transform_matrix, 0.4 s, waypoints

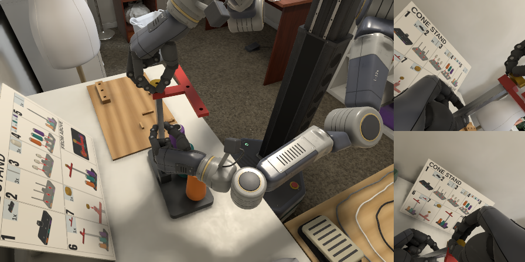R 643 67 353, 0 0 -100, 90 -43 0, 3, tips 25 42 120, 23 55 123, 6 64 124, -10 43 56, -22 42 51. L 640 66 231, -26 -96 0, -96 26 0, 1, tips 16 -35 125, 16 -58 125, 7 -45 63, -10 -43 56, -22 -42 51. Base. Camera 843 442 663, -44 -53 -72, -79 61 3
right matrix: 0.429 0.903 0.002 0.643 0.903 -0.429 -0.003 0.067 -0.002 0.003 -1.000 0.353; gripper: 0.003; thumb: 0.025 0.042 0.120; index: 0.023 0.055 0.123; middle: 0.006 0.064 0.124; ring: -0.010 0.043 0.056; little: -0.022 0.042 0.051
left matrix: 0.004 -0.965 -0.263 0.640 -0.002 0.263 -0.965 0.066 1.000 0.004 -0.001 0.231; gripper: 0.001; thumb: 0.016 -0.035 0.125; index: 0.016 -0.058 0.125; middle: 0.007 -0.045 0.063; ring: -0.010 -0.043 0.056; little: -0.022 -0.042 0.051
base: 0.000 0.000 0.000

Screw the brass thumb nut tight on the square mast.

right matrix: 0.433 0.901 -0.001 0.642 0.901 -0.433 -0.002 0.065 -0.002 0.000 -1.000 0.353; gripper: 0.000; thumb: 0.020 0.056 0.115; index: 0.021 0.047 0.120; middle: 0.005 0.049 0.119; little: -0.021 0.042 0.051
left matrix: 0.007 -0.967 -0.253 0.643 -0.008 0.253 -0.967 0.069 1.000 0.009 -0.006 0.227; gripper: 0.000; thumb: 0.014 -0.066 0.110; index: 0.021 -0.030 0.111; middle: 0.006 -0.044 0.064; ring: -0.010 -0.042 0.056; little: -0.021 -0.042 0.051
